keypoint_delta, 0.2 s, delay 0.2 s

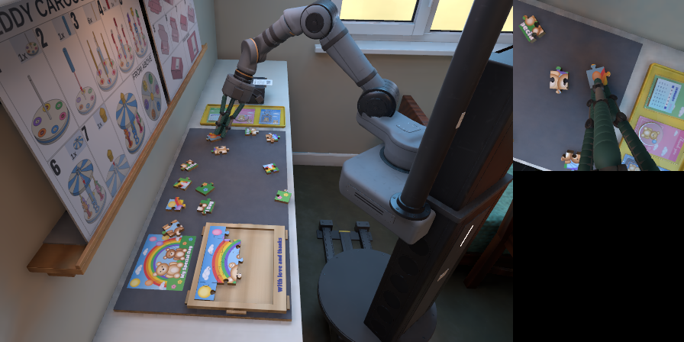R -125 603 999, -40 89 -22, -81 -23 54, 13. Base. Camera 633, 0 61 79, 100 -1 0

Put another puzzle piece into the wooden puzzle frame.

R518501496513503492490497508 B500500500
